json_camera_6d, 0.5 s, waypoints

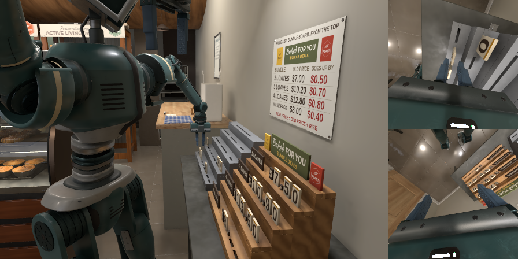R -52 -168 508, 0 98 22, 42 -20 89, 110. L 34 81 1420, 0 98 21, 100 -2 9, 22. Base. Camera 1288, 0 -98 -22
{"right": {"position": [-0.052, -0.168, 0.508], "rotation": [-0.908, -0.087, 0.411, 0.420, -0.199, 0.886], "gripper": 0.110}, "left": {"position": [0.034, 0.081, 1.420], "rotation": [-0.093, -0.205, 0.974, 0.996, -0.023, 0.090], "gripper": 0.022}, "base": [0.000, 0.000, 0.000]}

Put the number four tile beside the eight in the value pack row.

{"right": {"position": [-0.052, -0.168, 0.508], "rotation": [-0.908, -0.087, 0.411, 0.420, -0.199, 0.886], "gripper": 0.110}, "left": {"position": [0.033, 0.112, 1.431], "rotation": [-0.094, -0.211, 0.973, 0.996, -0.020, 0.091], "gripper": 0.022}, "base": [0.000, 0.000, 0.000]}
